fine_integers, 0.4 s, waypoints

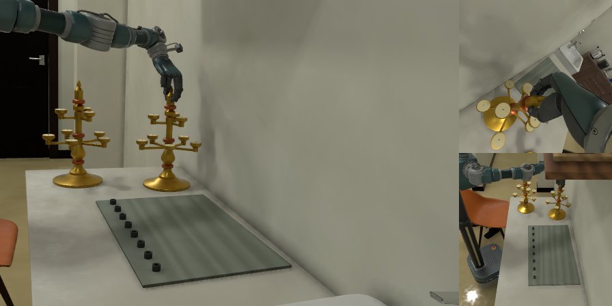R 701 -267 318, 0 1 -100, -23 -97 -1, 21, tips 14 27 124, 24 63 125, 6 64 126, -10 42 56, -22 42 51. Base. Camera -601 -1403 495, 81 55 -20, 57 -82 7
70127,-26734,31841,-31131,3568,-38,2118,1367,2708,12434,2352,6262,12486,615,6392,12561,-990,4185,5619,-2171,4160,5072,0,0,0

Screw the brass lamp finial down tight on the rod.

70102,-26724,31886,-31231,2500,4,2162,1381,2598,12438,2372,6373,12488,619,6502,12563,-987,4103,5617,-2127,4140,5098,-5,8,2
